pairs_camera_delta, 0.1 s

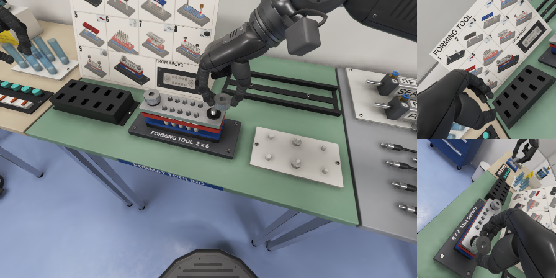R 24 -81 382, -1 59 81, -98 -17 12, 28, tips 15 21 124, 24 64 125, 6 64 125, -10 42 56, -22 42 51. L -394 -176 388, 4 52 85, -53 73 -43, 18, tips 15 -30 125, 24 -63 126, 6 -63 125, -10 -40 66, -21 -39 60. Camera 396, 0 -58 -82

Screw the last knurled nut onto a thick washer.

R: position x=-14 y=-1 z=+9 rotation rx=+0.4 ry=-0.6 rz=-0.4 grip=-15 thumb thumb_x=+1 thumb_y=+16 thumb_z=-3 index index_x=-1 index_y=-8 index_z=-2 middle middle_x=+0 middle_y=-7 middle_z=-3 ring ring_x=+0 ring_y=+0 ring_z=+0 little little_x=+1 little_y=-1 little_z=+1 | L: position x=+0 y=+0 z=-1 rotation rx=+0.1 ry=+0.0 rz=+0.0 thumb thumb_x=+0 thumb_y=+1 thumb_z=-1 index index_x=+0 index_y=+0 index_z=+0 middle middle_x=+0 middle_y=-1 middle_z=+0 little little_x=+0 little_y=+0 little_z=+0
